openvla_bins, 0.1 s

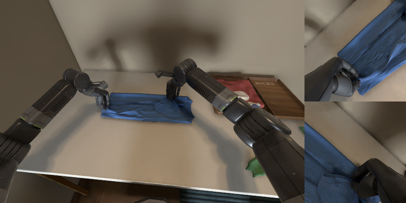R 94 -18 705, -7 84 54, -8 -55 83, 0, tips 16 44 122, 22 57 126, 5 55 124, -13 51 121, -27 53 109. L -248 36 681, 2 88 48, -24 47 -85, 0, tips 17 -43 122, 22 -58 125, 4 -57 125, -12 -51 121, -28 -53 109. Base. Head 6 41. Camera 1330, -1 -69 -73

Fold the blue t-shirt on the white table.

128 128 132 127 128 128 0 128 128 128 128 128 128 128 128 128 128 128 128 128 128 128 128 128 129 127 127 128 0 128 128 128 128 128 128 128 128 128 128 128 128 128 128 128 128 128 128 128 128
